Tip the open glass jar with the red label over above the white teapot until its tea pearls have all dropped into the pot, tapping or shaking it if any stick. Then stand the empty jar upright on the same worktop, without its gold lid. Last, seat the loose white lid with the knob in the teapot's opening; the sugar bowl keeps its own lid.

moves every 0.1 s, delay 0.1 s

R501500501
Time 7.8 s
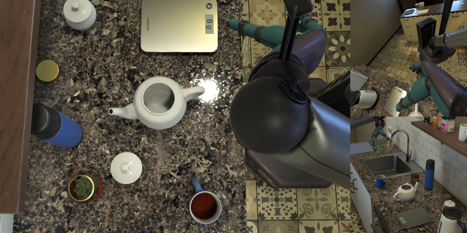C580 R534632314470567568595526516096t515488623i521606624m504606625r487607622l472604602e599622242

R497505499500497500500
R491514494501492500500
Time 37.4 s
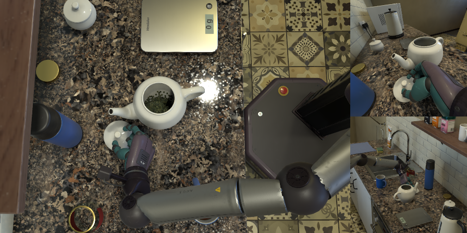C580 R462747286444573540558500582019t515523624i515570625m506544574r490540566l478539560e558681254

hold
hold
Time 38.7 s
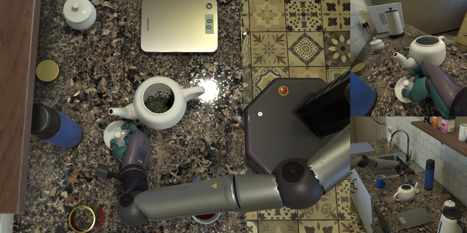C580 R460748287444573539557500582018t515523624i515570625m506544574r490540566l478539560e557683256

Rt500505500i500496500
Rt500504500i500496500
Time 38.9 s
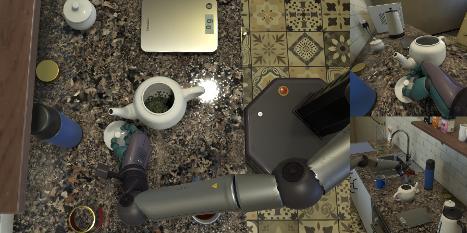C580 R460748287444573539557500582013t515527624i515568625m506544574r490540566l478539560e557683256

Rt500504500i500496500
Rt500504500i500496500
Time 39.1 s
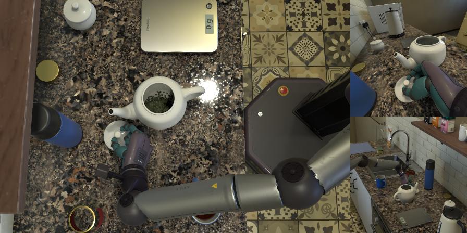C580 R460748287444573539557500582010t515529624i515565625m506544574r490540566l478539560e557683256

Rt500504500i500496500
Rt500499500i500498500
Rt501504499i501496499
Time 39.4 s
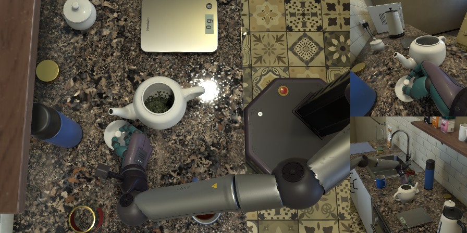C580 R460748287444573539557500582007t515531625i515563626m506544574r490540566l478539560e557683256

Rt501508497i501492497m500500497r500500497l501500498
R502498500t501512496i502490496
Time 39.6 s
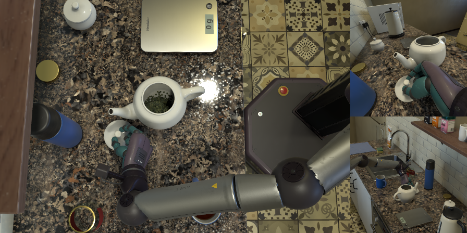C580 R460748287444573539557500582007t515531624i515563625m506544574r490540566l478539560e557683256

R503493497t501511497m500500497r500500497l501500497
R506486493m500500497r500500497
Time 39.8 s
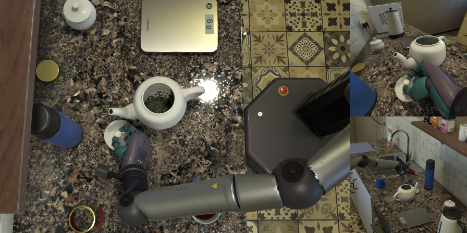C580 R461748287444573539557500582006t515532624i516562625m507544571r490540564l479539558e557683256

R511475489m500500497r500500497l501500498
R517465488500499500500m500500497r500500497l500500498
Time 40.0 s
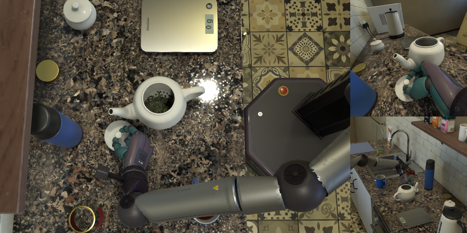C580 R461746285444573539557500582006t515532624i516562625m507544570r490540562l479539556e557681255

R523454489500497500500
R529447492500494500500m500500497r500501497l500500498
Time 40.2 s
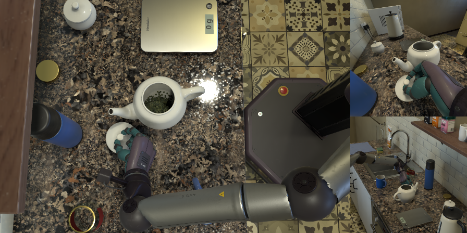C580 R464741283444573539557500582006t515533624i516562625m507544568r490540560l479539555e560677251

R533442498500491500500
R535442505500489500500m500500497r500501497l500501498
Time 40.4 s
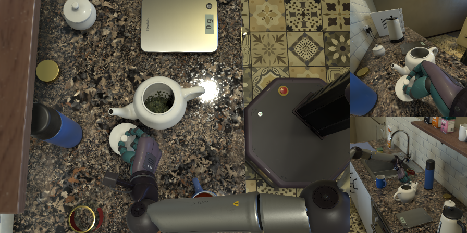C580 R468732282442573537554500584006t515533624i516562625m507544566r490540559l479539554e565669245

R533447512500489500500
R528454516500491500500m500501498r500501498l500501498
